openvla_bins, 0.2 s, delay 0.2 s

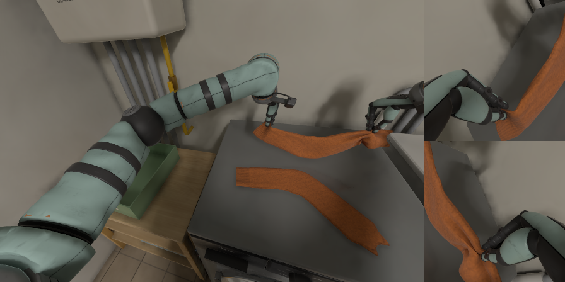R 461 -39 458, 12 77 62, -23 -59 77, 0, tips 12 31 105, 18 41 105, 4 41 106. L 188 -63 523, 7 77 63, -57 55 -61, 0, tips 11 -32 105, 21 -38 104, 4 -42 107. Base. Head 24 28. Camera 1303, -9 -77 -64

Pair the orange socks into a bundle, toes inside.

128 128 131 127 128 128 0 128 128 128 128 128 128 128 128 128 128 128 131 128 128 127 0 128 128 128 128 128 128 128 128 128 122 134 124 128 128
